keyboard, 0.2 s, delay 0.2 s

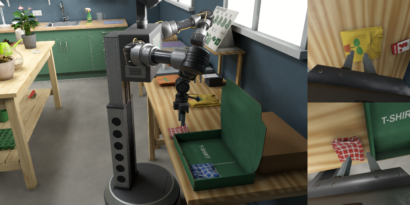R 133 736 1392, 0 100 0, 15 0 -99, 45. L 287 686 1880, 9 100 1, 98 -8 -20, 28. Base. Camera 1658, -1 41 91, 100 2 0

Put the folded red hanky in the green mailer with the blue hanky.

R> a1 f5 e1 x3
